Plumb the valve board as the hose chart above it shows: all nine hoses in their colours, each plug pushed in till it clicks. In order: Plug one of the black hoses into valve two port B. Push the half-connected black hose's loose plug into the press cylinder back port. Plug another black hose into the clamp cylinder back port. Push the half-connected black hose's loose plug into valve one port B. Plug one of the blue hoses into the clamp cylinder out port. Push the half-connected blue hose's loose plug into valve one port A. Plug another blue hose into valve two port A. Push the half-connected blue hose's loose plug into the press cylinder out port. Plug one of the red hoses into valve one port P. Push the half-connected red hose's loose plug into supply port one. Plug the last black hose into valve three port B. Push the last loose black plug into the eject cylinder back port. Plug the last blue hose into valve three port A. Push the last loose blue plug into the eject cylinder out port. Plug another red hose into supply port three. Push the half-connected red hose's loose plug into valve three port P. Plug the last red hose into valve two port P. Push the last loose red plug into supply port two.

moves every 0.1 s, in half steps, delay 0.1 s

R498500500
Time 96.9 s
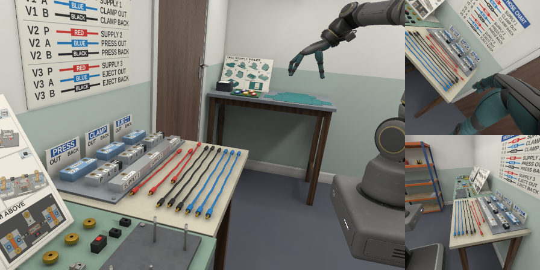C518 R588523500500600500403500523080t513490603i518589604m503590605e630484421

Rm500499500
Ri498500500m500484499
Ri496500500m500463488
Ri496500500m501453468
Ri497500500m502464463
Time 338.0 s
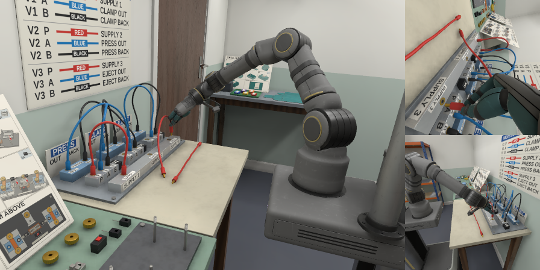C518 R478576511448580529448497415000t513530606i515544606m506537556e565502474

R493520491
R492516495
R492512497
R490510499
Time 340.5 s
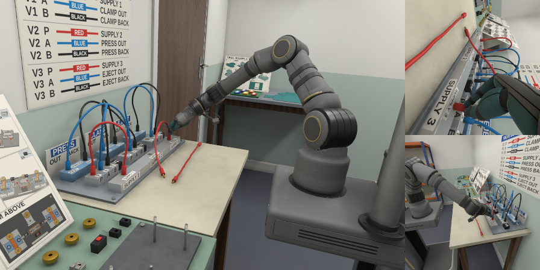C518 R477585510443578526448491415000t507532605i515543606m506537558e565507479

hold
hold
R495510506
R495502506
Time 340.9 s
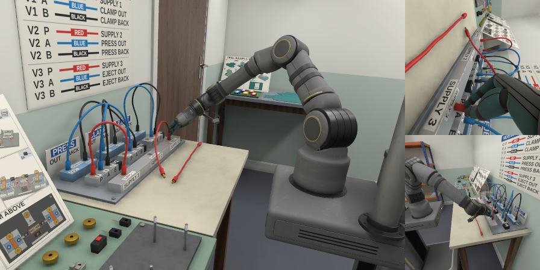C518 R478585510443578526448491415000t506532605i515543605m506537558e565507479

R493494505
R496490504500500500500
R496490504
Rt504509497i500492497
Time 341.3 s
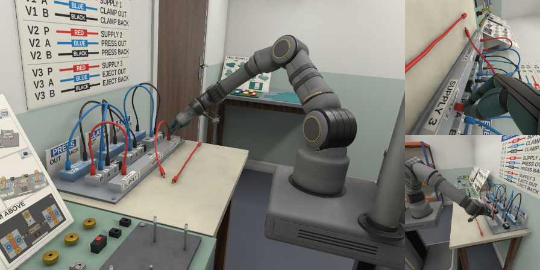C518 R478585511444578526448491415000t509533605i515542605m506537558e565507479

Rt502504498i499498499m500500501
R504494500t502496499i499507500m500500503
R533476495t502491500i498516502m500500504
R564456486496502496500t502491500i498514500
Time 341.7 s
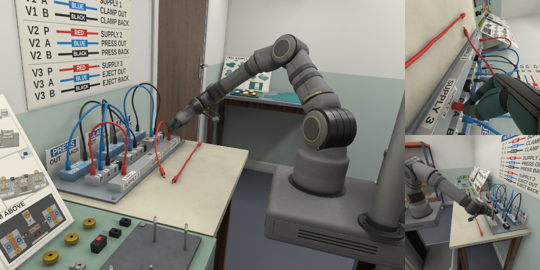C518 R477584511443578526448491415000t511533604i514542605m506537559e565506478

R588442466485506487500i499509500
R588442442472510475500
R554452421459516462500
R513466407450518453500
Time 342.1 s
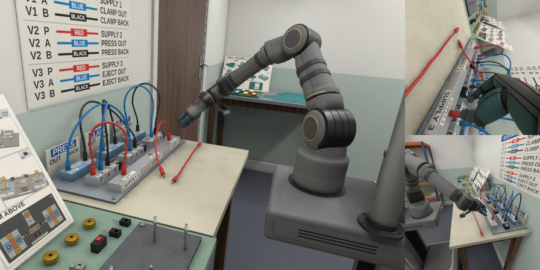C518 R489576506448583523445489417009t513524604i513555605m506537562e571498471

R478478397445522448500
R460486392443522448500
R455494387445522448500
R457502385445522446500
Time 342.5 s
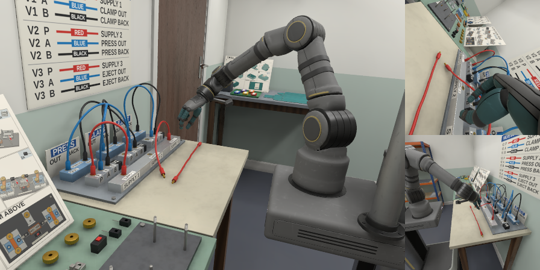C518 R489572490473596501433482428009t513524604i513555605m506537562e568494464

R461514384443522446500
R465530388445522448500
R457556405454520457500
R449576429465516466500
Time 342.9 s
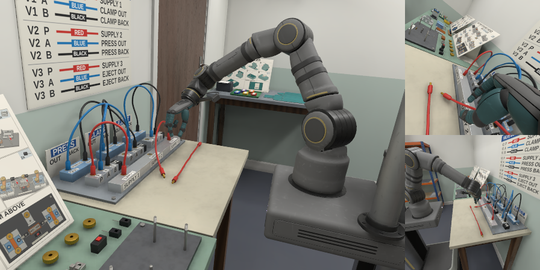C518 R484574471500596472420484443009t513524604i513555605m506537562e561497464

R446578459478510480500
R454566481
R470544495
hold
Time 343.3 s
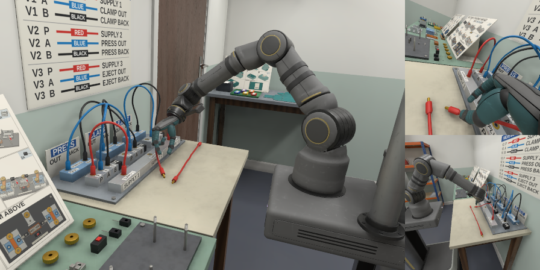C518 R476585461512590457414488451009t513524604i513555605m506537562e551505469

hold
hold
hold
R502516496500502500500
